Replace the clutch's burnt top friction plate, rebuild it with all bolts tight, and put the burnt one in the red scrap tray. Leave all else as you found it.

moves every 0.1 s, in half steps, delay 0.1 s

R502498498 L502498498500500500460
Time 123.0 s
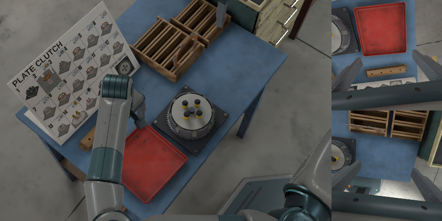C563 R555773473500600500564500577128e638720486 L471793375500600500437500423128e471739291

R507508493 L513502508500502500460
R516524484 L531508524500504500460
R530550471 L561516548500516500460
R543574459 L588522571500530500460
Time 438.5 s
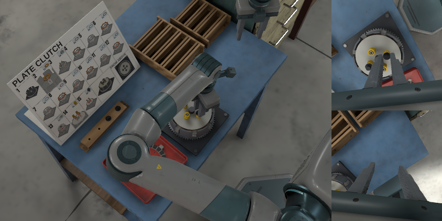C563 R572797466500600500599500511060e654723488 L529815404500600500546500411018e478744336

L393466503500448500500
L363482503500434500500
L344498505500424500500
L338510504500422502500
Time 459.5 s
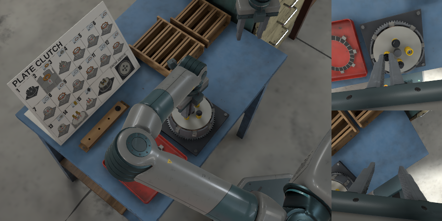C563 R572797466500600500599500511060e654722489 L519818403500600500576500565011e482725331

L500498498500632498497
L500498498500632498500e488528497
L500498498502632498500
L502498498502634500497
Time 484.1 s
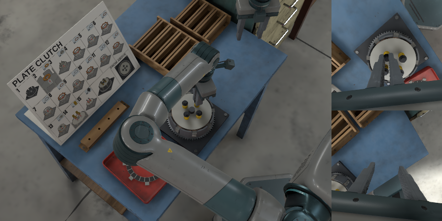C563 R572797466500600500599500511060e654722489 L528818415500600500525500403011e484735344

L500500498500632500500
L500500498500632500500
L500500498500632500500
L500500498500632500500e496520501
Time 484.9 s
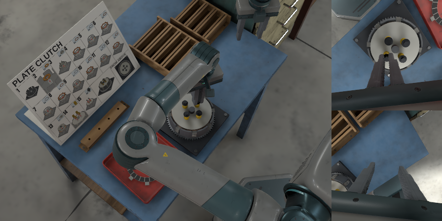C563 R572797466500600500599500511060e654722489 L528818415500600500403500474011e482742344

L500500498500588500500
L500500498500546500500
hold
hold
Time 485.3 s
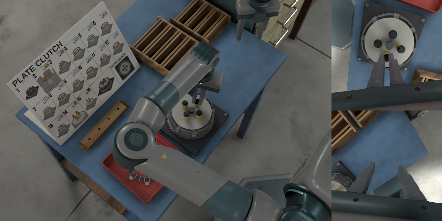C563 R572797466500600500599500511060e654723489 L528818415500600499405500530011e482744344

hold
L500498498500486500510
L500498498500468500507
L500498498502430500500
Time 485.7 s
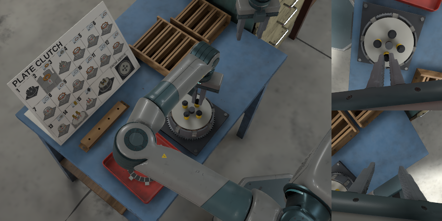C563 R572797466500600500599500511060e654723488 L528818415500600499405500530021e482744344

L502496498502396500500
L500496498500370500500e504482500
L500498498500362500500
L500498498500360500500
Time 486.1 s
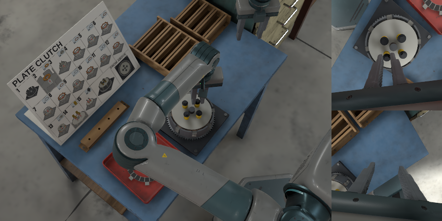C563 R572797466500600500599500511060e654723489 L528818415500600500402500479018e482742344

L502498496500360500500
L500498496500360500500e506476501
L500498496500358500500
L500498498502358500500
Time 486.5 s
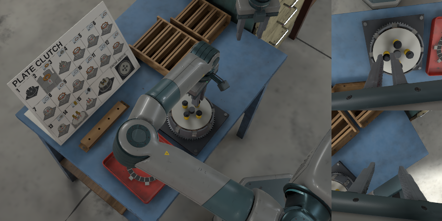C563 R572797466500600500599500511060e654723488 L528818415500600499449499414018e483739344

L500498498502358500500
L500498498502360500500e506480501
L500498498500360500500
L500498498500360500500e510474503
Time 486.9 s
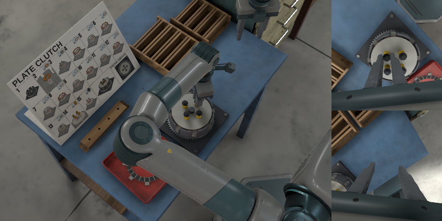C563 R572797466500600500599500511060e654722488 L528818415500600500530500405018e484735344

L500498496500360500500
L500498498502360500500
L500498498502360500500e512470501
L500498498500358500500
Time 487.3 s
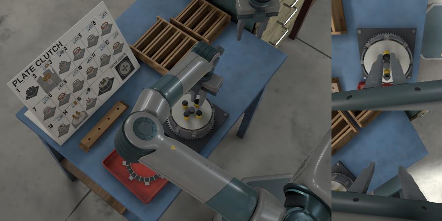C563 R572797466500600500599500511060e654722489 L528818415500600500591500458018e486730344

L500498496500358500500
L500498498500360500500e516466504
L500498496502360500500
L500498498500360500500
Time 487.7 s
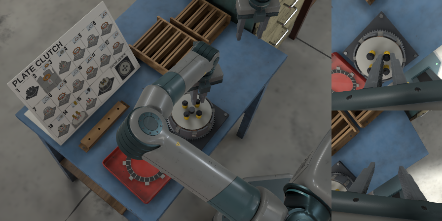C563 R572797466500600500599500511060e654722488 L528818415500600500592500539018e488724344

L500498496500358500500
L500498498500360500500e525462509
L500498498500364500500
L500498498500392500500
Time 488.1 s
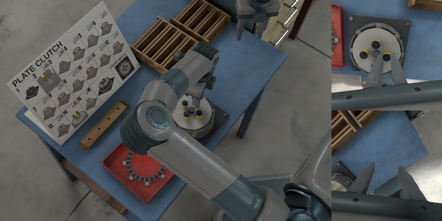C563 R572797466500600500599500511060e654722489 L528818415500600500543500590018e492717345

L500498496500426500500
L500498498500462500500
L500498496500486500491
L500498498500508500500
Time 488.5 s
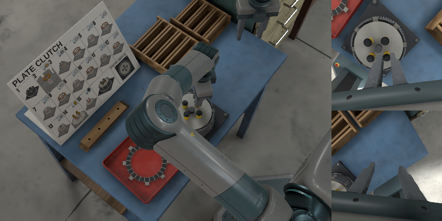C563 R572797466500600500599500511060e654722489 L528818415500600500482500598018e495713346

L500498498500530500500
L500498498500568500497
L500498498500600500500
L500498498502624500497
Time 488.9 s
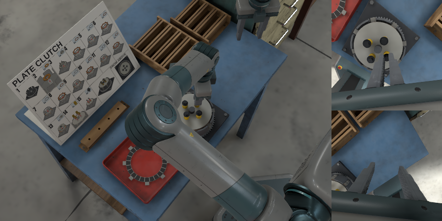C563 R572797466500600500599500511060e654722489 L528818415500600500496500600011e494714346

L500498498502630500497e476540495
L500498498502632500497
L500498498500632500497
L500498498500634500497
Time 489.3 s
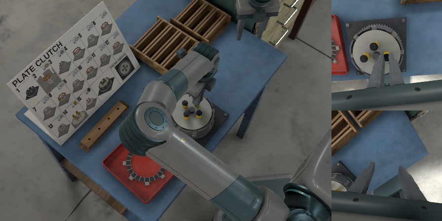C563 R572797466500600500599500511060e654722488 L528818415500600500565500576011e490720345

L500498498500634498500e484536498
L500498498500634498500
L500498498500632498500
L500498498500632500500
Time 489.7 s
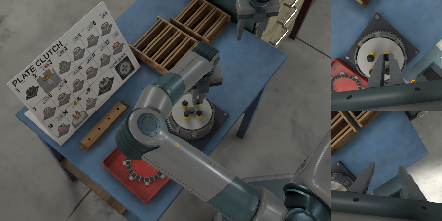C563 R572797466500600500599500511060e654722489 L528818415500600500600500508011e487726344

L500498498500632500497
L500498498500634500500e488532499
L500498498500634498500
L500498498500634498500e492524499
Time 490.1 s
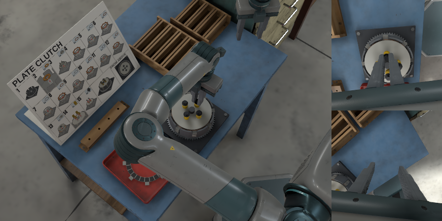C563 R572797466500600500599500511060e654722489 L528818415500600500576500435011e485732344

L502498498500632498500
L502498498500632500500
L502498496500632500500
L500498496500634500500e494526501
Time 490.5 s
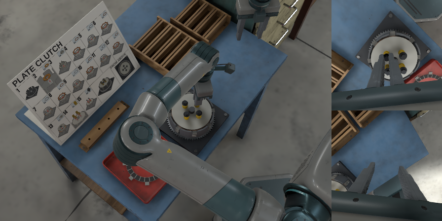C563 R572797466500600500599500511060e654722489 L528818415500600499508499400011e484736344

L500498496500634498500
L500498496500634498500
L500498496500632498500e496524501
L500498498500632500500
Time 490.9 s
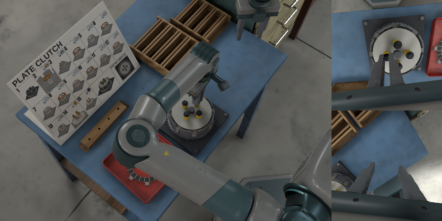C563 R572797466500600500599500511060e654722489 L528818415500600500435500424011e483740344

L500498498500632500500
L500498498500634500500e498516502
L500498498500626500500
L500498496500590500500
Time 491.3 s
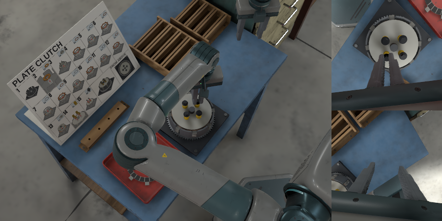C563 R572797466500600500599500511060e654722489 L528818415500600500400500492011e482744344

hold
hold
hold
L500498498500500500500
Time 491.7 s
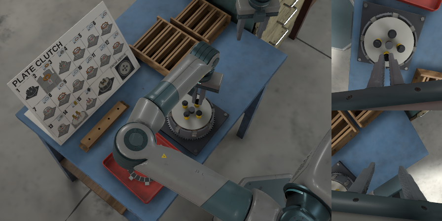C563 R572797466500600500599500511060e654722488 L528818415500600500405500531011e482744344

hold
L500498498500498500507
L500498496500486500500
L500498496500468500500
L500498498502432500500
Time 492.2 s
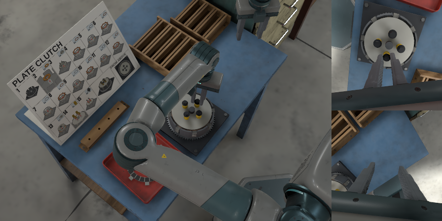C563 R572797466500600500599500511060e654722488 L528818415500600499404500528018e482744344

L500498498502396500500
L500498498500372500500e504482500
L500498496500362500500
L500498498500360500500
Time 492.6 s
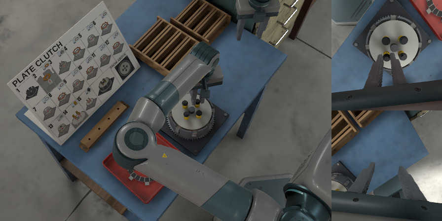C563 R572797466500600500599500511060e654723488 L528818415500600500405500469018e482743344

L502498496500360500500
L500498498500360500500e506480503
L500498498500358500500
L500498498500358500500
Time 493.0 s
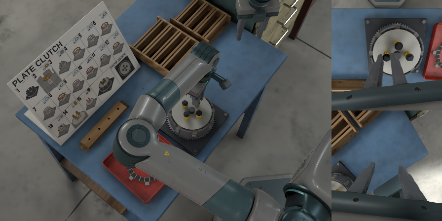C563 R572797466500600500599500511060e654723488 L528818415500600500459500409018e483739344

L500498496500358500500e504480499
L500498498502360500500
L500498498502360500500e506476499
L500498498502360500500
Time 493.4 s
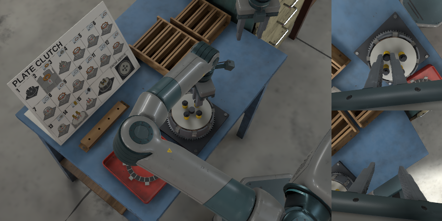C563 R572797466500600500599500511060e654722489 L528818415500600500540500408018e484735344

L500498496500360500500e510470501
L500498496500360500500
L500498498500360500500
L500498498500358500500
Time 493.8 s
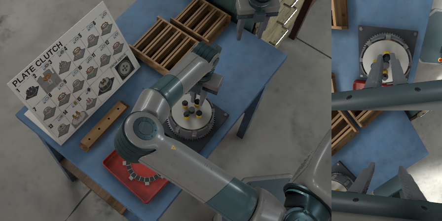C563 R572797466500600500599500511060e654722489 L528818415500600500595500467018e486730344

L500498498500358500500e516466504
L500498498502360500500
L500498498502360500500
L500498496500360500500
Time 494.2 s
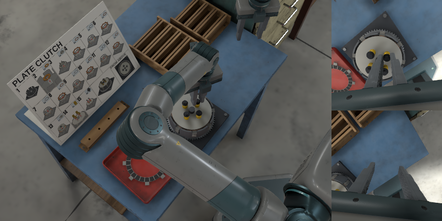C563 R572797466500600500599500511060e654722489 L528818415500600500588500548018e488724344

L500496496500358500500
L500498496500360500500e525462509
L500498498500364500500
L500498498500392500500
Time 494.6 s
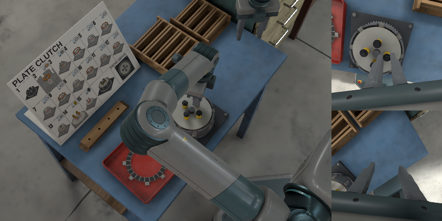C563 R572797466500600500599500511060e654722489 L528818415500600500533500594018e491718345

L500496498500426500500
L500498498500462500500
L500498498500486500491
L500500498500508500500
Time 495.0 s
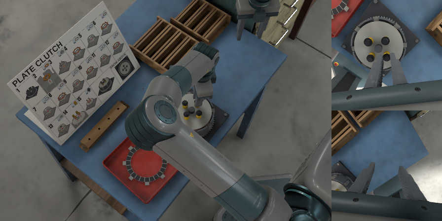C563 R572797466500600500599500511060e654723488 L528818415500600500481500598018e494713346

L500498498500530500500
L500498498500568500497
L500498498500600500497
L500498498500624500497
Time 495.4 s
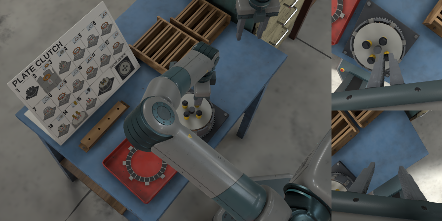C563 R572797466500600500599500511060e654723488 L528818415500600500504500600011e493715346

L500498498500630500497e478538497
L500498498502632500497
L500498498502632498497
L500498498500634498497
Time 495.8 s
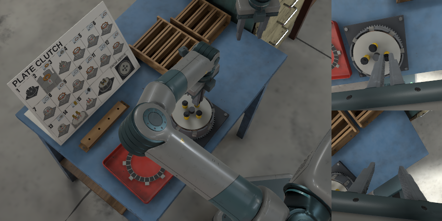C563 R572797466500600500599500511060e654722488 L528818415499600500572500570011e490721345

L500498498500634498497e484536498
L500498496500634500497
L500498496502632500497
L500498496500632500497
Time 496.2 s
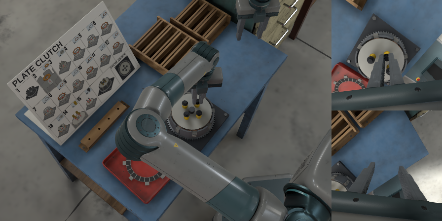C563 R572797466500600500599500511060e654722489 L528818415500600500600500498011e487727344

L500498496500632500500
L500498498500634500500e492532503
L500498498500634498500
L500498498500634498500
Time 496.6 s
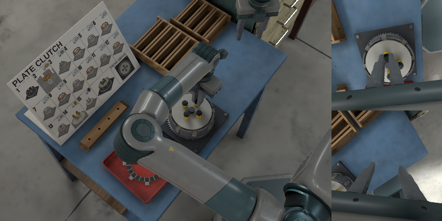C563 R572797466500600500599500511060e654722489 L528818415500600500569500428011e485732344

L500498496500632498500e494526501
L500498496500632500500
L500498496500632500500
L500498496500634500500
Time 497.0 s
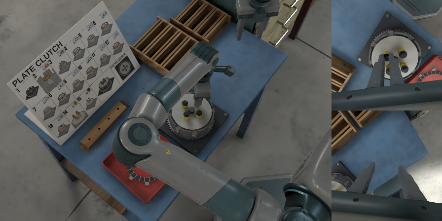C563 R572797466500600500599500511060e654722489 L528818415500600500498500400011e483736344

L500498498500634500500e496524503
L500498498500634500500
L500498498500632500500
L500498498500632500500e498516502
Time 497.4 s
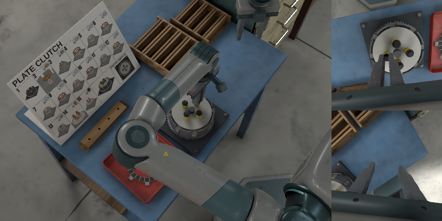C563 R572797466500600500599500511060e654722489 L528818415500600500428500431011e482740344

L500498498500632500500
L500498496500634500500
L500498496500626500500
L500498496500590500500
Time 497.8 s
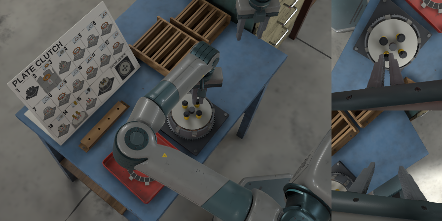C563 R572797466500600500599500511060e654723488 L528818415500600499400500502011e482743344

hold
hold
hold
L500498498500500500500
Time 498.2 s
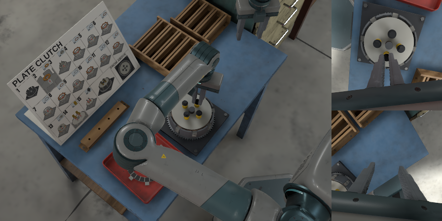C563 R572797466500600500599500511060e654723488 L528818415500600499405500532011e482745344

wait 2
L500498498502486500507
L500498498500468500500
L500498496500430500500e502488500
L500498496500396500500
L500498498502372500500
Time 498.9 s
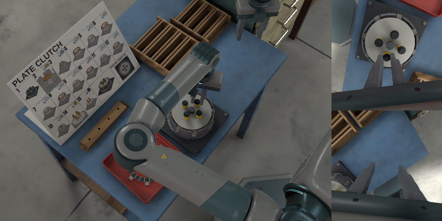C563 R572797466500600500599500511060e654723488 L528818415500600499401500515018e482745344

L502498498502362500500e504484500
L500498498500360500500
L500498498500358500500
L500498496500360500500e504480500
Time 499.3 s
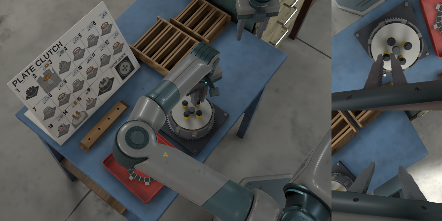C563 R572797466500600500599500511060e654723488 L528818415500600500419500441018e482741344

L500498496500360500500
L500498496502360500500
L500500498500358500500e506480501
L500498498502358500500
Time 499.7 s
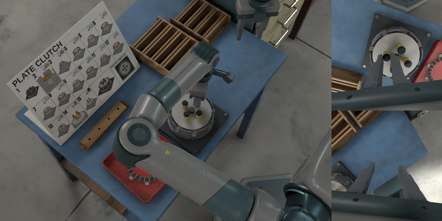C563 R572797466500600500599500511060e654722489 L528818415500600499489499401018e483738344

L502498498500360500500
L500498498502360500500e508476501
L500498498502360500500
L500498498502358500500
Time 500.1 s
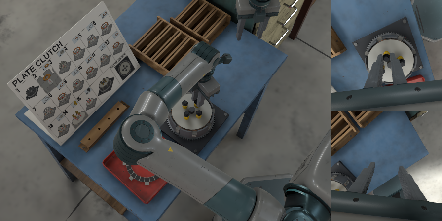C563 R572797466500600500599500511060e654722488 L528819415500600500566500425018e485734344

L500498496500360500500e510472501
L500498498500360500500
L500498498500360500500
L500498498500358500500e516466504
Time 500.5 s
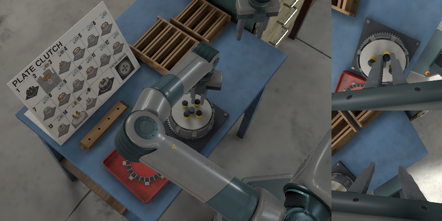C563 R572797466500600500599500511060e654722488 L528819415500600500600500498018e486728344

L500498496500358500500
L500496498502360500500
L500498496502360500500
L500498498500360500500
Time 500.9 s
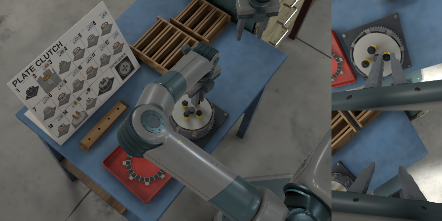C563 R572797466500600500599500511060e654722489 L528819415500600500568500573018e489722345

L500498496500364500500e525462509
L500496498500392500500
L500498498500426500500
L500498498500462500500
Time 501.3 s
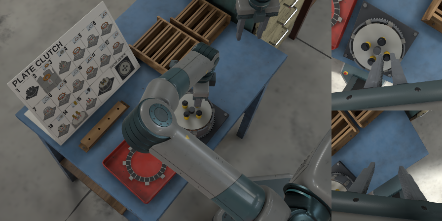C563 R572797466500600500599500511060e654722488 L528818415500600500497500600018e493715346

L498498498500486500491
L500498498500508500500
L500498496500530500500
L500498498500568500497
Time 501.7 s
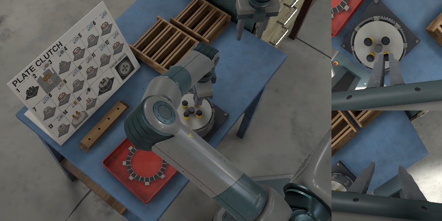C563 R572797466500600500599500511060e654722488 L528818415500600500482500598011e494714346

L500498498500600500497
L500498498500622500497
L500498498502630500497e478538495
L500498498502632500497
